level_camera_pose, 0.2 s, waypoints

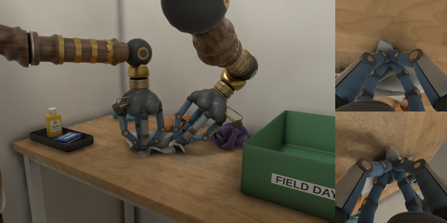R 43 292 817, -64 77 -5, -77 -64 5, 5, tips 0 -11 178, 14 4 179, 4 13 178, -15 1 179. L -81 317 820, 2 100 1, -96 2 -28, 9, tips 0 8 178, 6 -4 178, 1 -21 174, -17 -4 178. Base. Camera 339, 0 25 97, 100 0 0
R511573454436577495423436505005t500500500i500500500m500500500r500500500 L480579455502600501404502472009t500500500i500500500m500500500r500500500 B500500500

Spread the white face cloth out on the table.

R511572454438578496421438506000t500523485i467497476m496468477r534499475 L479577455503600501403503474000t500479485i468504475m499520487r531505479
